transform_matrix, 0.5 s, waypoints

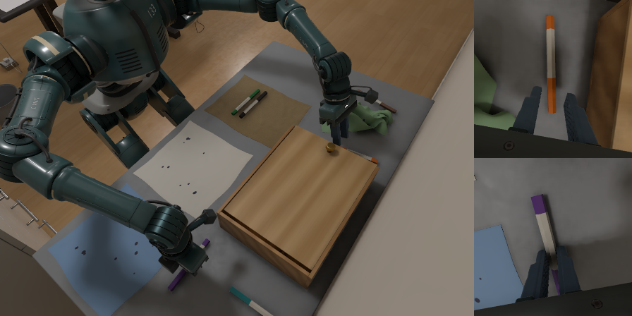R 567 -351 14, -1 0 -100, 100 4 -1, 12. L 687 161 47, 33 -11 -94, -10 -99 8, 30. Base. Camera 835 -440 739, -40 44 -80, 79 61 -6
right matrix: -0.040 0.999 -0.006 0.567 0.999 0.040 0.005 -0.351 0.005 -0.006 -1.000 0.014; gripper: 0.012
left matrix: 0.938 -0.095 0.334 0.687 -0.062 -0.992 -0.109 0.161 0.342 0.082 -0.936 0.047; gripper: 0.030
base: 0.000 0.000 0.000

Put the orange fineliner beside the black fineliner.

right matrix: -0.041 0.999 -0.006 0.567 0.999 0.041 0.005 -0.351 0.005 -0.006 -1.000 0.014; gripper: 0.009
left matrix: 0.937 -0.104 0.333 0.687 -0.070 -0.991 -0.112 0.157 0.342 0.081 -0.936 0.016
